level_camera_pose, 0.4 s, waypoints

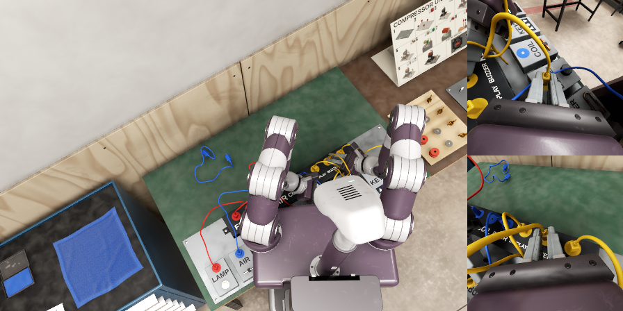R 208 1474 598, -71 57 41, 50 -1 86, 15. L 183 1481 455, 81 57 -14, -17 -1 -99, 15. Base. Camera 1554, -11 91 39, 99 12 0
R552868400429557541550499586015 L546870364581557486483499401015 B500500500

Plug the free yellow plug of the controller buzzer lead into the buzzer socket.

R552871400429558541550499586000 L546872364581557486483499401000
